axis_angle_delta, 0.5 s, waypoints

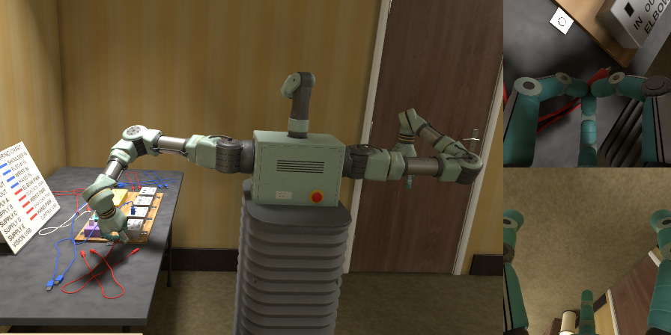R 231 -474 274, 0 0 -100, 100 0 0, 142, tips 0 -82 147, 71 41 147, -71 41 147. L 88 578 53, 48 -17 -86, 81 -30 51, 5, tips 0 14 130, 8 -3 133, -9 -3 133. Base. Camera -1247 273 719, 96 -10 -27, -8 -99 7

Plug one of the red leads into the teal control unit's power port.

right position: 0.0 0.0 0.0
left position: 0.4 0.3 7.3; rotation: 0.49 0.86 -0.14 5.3; gripper: 0.0; thumb: 0.0 -0.5 -0.2; index: -1.1 0.5 -0.8; middle: 1.1 0.4 -0.7
base: 0.0 0.0 0.0
